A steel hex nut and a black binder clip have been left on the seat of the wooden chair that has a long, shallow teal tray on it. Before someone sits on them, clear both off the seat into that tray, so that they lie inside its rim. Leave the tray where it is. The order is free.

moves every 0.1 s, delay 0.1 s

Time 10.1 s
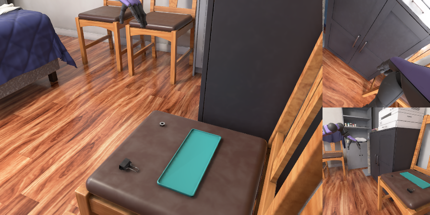C531 R465565539500600500591499458093t515490622i521603619m504605623r487605619l472601598e382538590

hold
Rm500499500
Ri498500500m500485501r500493502l500498501
Ri496500500m500461494r500464501l501481507
Ri495500500m501442477r501441485l504457503
Rm502447465r503437465l509439482
Rm502468470r505459461l509450468
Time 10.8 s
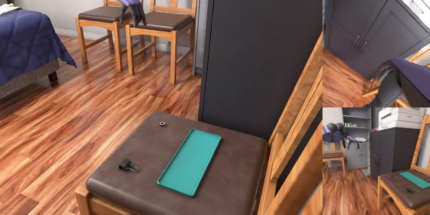C531 R465565539500600500591499458076t515490622i517603619m505558612r487560616l473573605e382538590

Ri499500500r503482470l507472469
Rm501496493r501497490
Rt500501500m500499497r500499493l502498494
R497501495499500501500t500509500i499492502l501499497
R491503486497500502500t500512500i499489503
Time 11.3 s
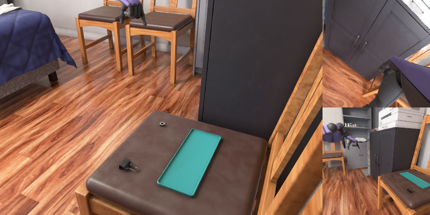C531 R465565539500600500591499458064t515491622i516603619m506536587r491532580l482533572e382538590

R486505476494500503500t500511500
R481506470491500504500t500511500i500492502
R479506468489500505500t500512500i500490502
R480505470488500505500t500510500i500489501
R482505473489500505500t500508500i500488501
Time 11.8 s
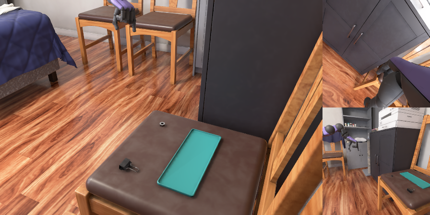C531 R457568525494599487591500458038t515509622i515588622m506536587r491532578l482532570e379538595

R482505475489501505500t500505500i500488500
R481505471487501506500t500504500i500488500
R478507468484500508500t500504500i500496500
R475509463482500509500t500506500i500496500
R473510461480501510500t500508500i500498500
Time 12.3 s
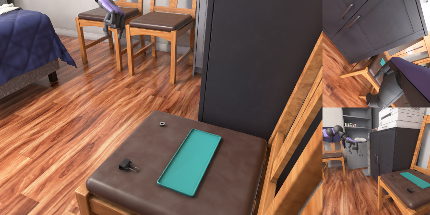C531 R446571508482591462590500457022t515518622i515573623m506536587r491532578l482532570e375537598

R473510459479501510500t500497500i500498500
R474510458480500510500t501510497i502485498m500499498r500499498l501500499
R473510458481500509500t500503500i500499500m501500500r500500499l501500501
R474510458482500509500t501514497i501489498m500499499r500499498l501500499
R475510461485500507500t502525491i503478492m500498496r500499496l501499497
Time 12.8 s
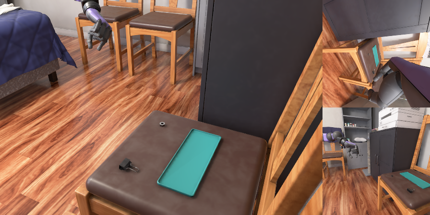C531 R433575488470572437590500457010t516525621i516565622m506536586r491531578l482532570e376537598

R479508466488500505500t499499501i499505501m500500501r500499500l500500501
R484506474492500503500r500500501
R489504482495500502500
R493502488
R497501495499500501500
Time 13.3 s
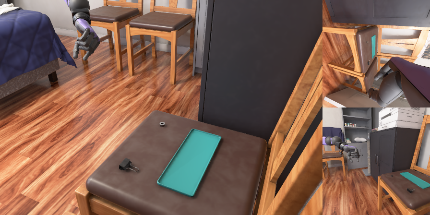C531 R424578473465558427590500456011t515526622i515569623m507536587r491531578l482532570e379538595

hold
hold
hold
B503500500
B510500500
B522500500
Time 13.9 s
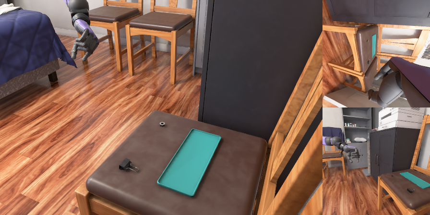C531 R423578472464558427590500456013t514525622i515570623m507536587r491531578l482532570e380538594

B534500499
B545500499
B553500499
B560500500
B565500499
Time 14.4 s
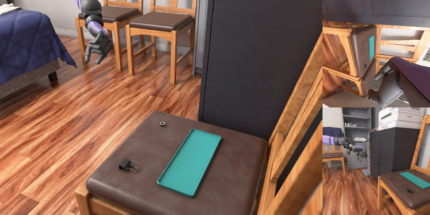C531 R440578464464558427590500456013t514525622i515570623m507536587r491531578l482532570e396538587

B569501499
B570501499
B569500499
B565500499
B560501499
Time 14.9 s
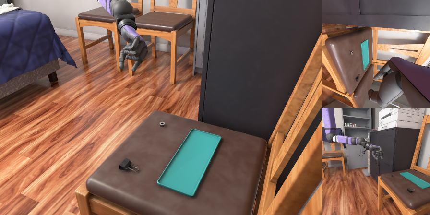C531 R472578449464558427590500456013t514525622i515570623m507536587r491531578l482532570e428538572

B552500500
B543500500
B533501500
B522500499
B511500499
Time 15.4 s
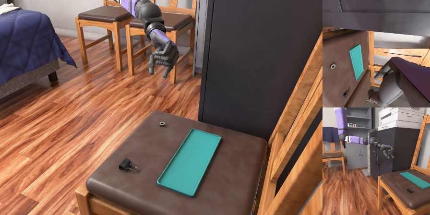C531 R495578439464558427590500456013t514525622i515570623m507536587r491531578l482532570e452538561

hold
hold
hold
hold
hold
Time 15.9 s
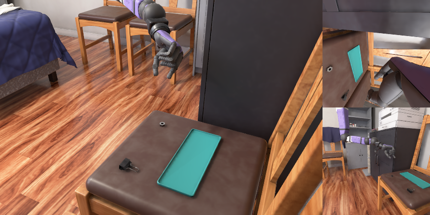C531 R497578437464558427590500456013t514525622i515570623m507536587r491531578l482532570e454538560

hold
R500501500
R500505500e500505500
R500512500e500512500
R500519500e500519500
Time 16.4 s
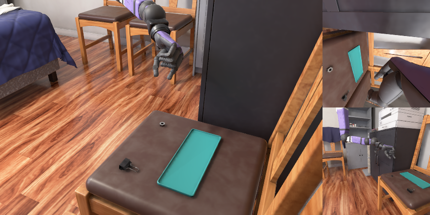C531 R497580437464558427590500456013t514525622i515570623m507536587r491531578l482532570e454538560

R500524500e500522500
R500527500e500523500
R500526500e500522500
R500523500e500521500
R500520500e500521500
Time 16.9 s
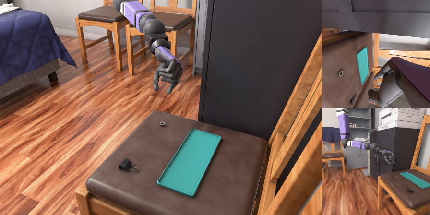C531 R497592437464558427590500456013t514525622i515570623m507536587r491531578l482532570e454549560

R500521500e500521500
R500520500e500521500
R500521500e500521500
R500520500e500521500
R500521500e500521500
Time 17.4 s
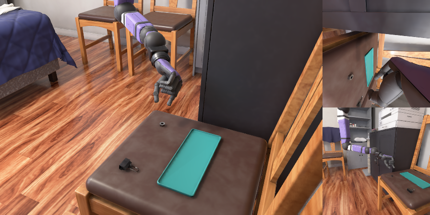C531 R497603437464558427590500456013t514525622i515570623m507536587r491531578l482532570e454560560

R500520500e500521500
R500520500e500521500
R500516500e500521501
R500510500e500516501
R500503500
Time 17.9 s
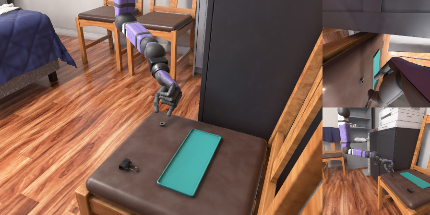C531 R497613437464558427590500456013t514525622i515570623m507536587r491531578l482532570e454571560

hold
hold
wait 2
R500501500
R500503499
R500505498
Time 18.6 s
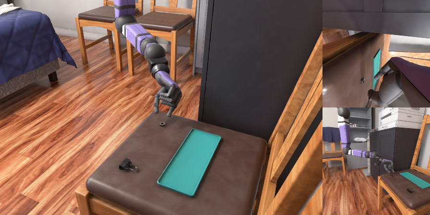C531 R497613437464558427590500456013t514525622i515570623m507536587r491531578l482532570e454573560

R499506498
R499506498
R499506498
R500506498
R500505498
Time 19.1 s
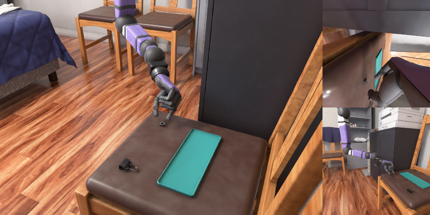C531 R497616436464558427590500456013t514525622i515570623m507536587r491531578l482532570e455573559

R500505498
R500505498
R500506498
R500506498
R500506499
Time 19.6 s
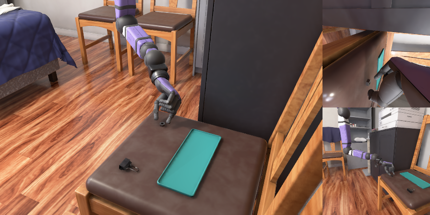C531 R497619435464558427590500456013t514525622i515570623m507536587r491531578l482532570e455573558

R500506500
R500506500
R500505500
R500504500
R500504500
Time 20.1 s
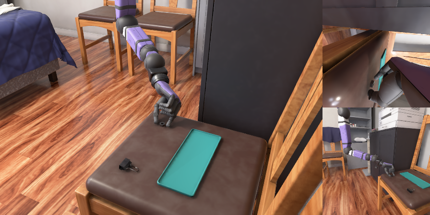C531 R497622435464558427590500456013t514525622i515570623m507536587r491531578l482532570e456573557

R500500500
Rt502500500
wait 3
Rt502500500
hold
hold
R499500500t502502500i500499500
Rt501506500i501493499
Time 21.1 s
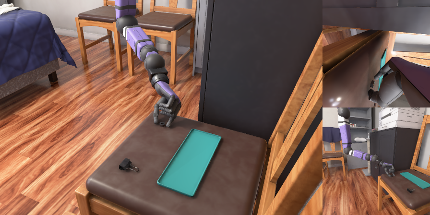C531 R497622435464558427590500456013t514525622i515570623m507536587r491531578l482532570e456573557

hold
Rt500506500
Rt501505500i500499500
Rt501505500i500501501
Rt501505499
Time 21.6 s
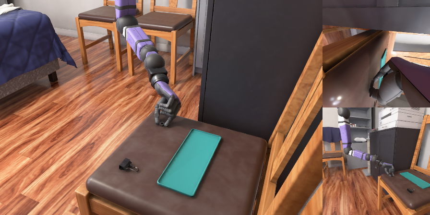C531 R496622435464558427590500456003t514531622i516563622m507536587r491531578l482532570e456573557

Rt501505500i500499500
Rt501505499i500496499
Rt501500500i500499500
Rt501505498i500495499m500500499r500500498l501500499
Rt502508496i501492498m500498496r500499496l502499497
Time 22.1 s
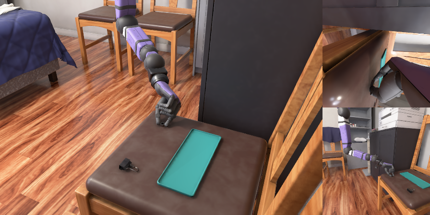C531 R496622435464558427590500456001t514534622i516564622m507536587r491531578l482532570e456573557

Rt501505498i500495499l502499496
Rm500498496r500499496l501499496
Rm500498496r500499496l501500497
Ri501495499m500499496r500499496l501500497
Rm500499496r500499496
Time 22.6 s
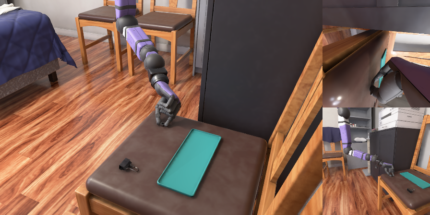C531 R496622435464558427590500456000t514535621i516564622m507533581r492530573l483531565e456573557

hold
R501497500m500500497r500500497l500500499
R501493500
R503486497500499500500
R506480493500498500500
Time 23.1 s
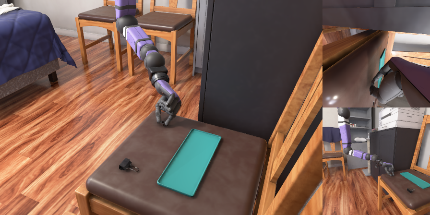C531 R497620435464558427590500456000t515535622i516563622m507533577r492529570l483531562e455573557

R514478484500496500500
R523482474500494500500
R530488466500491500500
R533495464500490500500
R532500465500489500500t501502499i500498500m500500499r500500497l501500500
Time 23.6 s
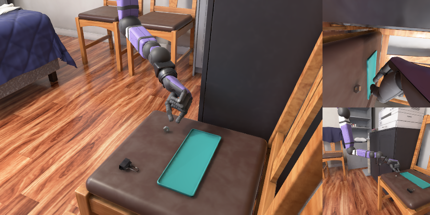C531 R509611421473558423594501467000t515539620i517559621m507533577r492529570l482531562e462571543

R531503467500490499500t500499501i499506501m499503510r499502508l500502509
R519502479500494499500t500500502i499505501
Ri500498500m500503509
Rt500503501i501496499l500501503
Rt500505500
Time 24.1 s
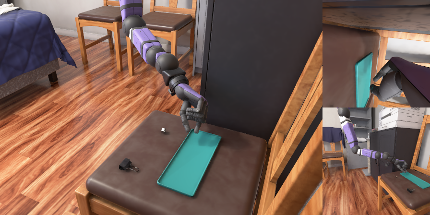C531 R518612413480558421597500476000t515538622i516561622m506536586r491532579l482532570e466569532

Ri501496499
R500500500t499504500i500495499
Rt499497499i499501500
R494501504500502500500t499488499i498511502
R487502510500504500500
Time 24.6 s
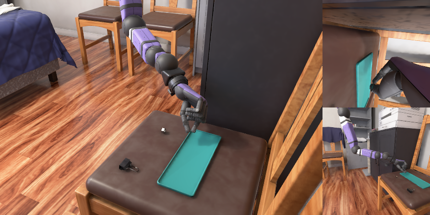C531 R518612412480558421597500476000t516539623i517557621m506537587r491532579l482532570e466569533

R477504519500508500500
R470504524500513500500
R470504524499514500500t500498500
R474504521499511501500
R480502515500507501500
